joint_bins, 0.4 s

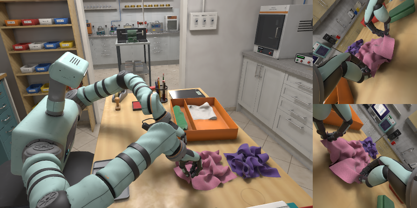R joints 97 90 -62 108 -118 78 -166, 591 -295 963, 1 0 -100, 98 17 1, 0, tips 13 34 103, 17 45 104, 4 46 104. L joints 132 22 -88 74 104 -75 84, 580 -157 962, 2 -1 -100, -92 40 -2, 0, tips 13 -33 104, 18 -44 105, 3 -45 104. Torso joints 115. Base. Camera 430 -789 1448, 11 90 -41, 99 -13 -3

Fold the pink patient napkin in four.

128 135 130 135 130 129 129 0 128 128 128 128 128 128 128 128 128 129 136 128 139 128 128 131 0 128 128 128 128 128 128 128 129 128 128 128 128 128
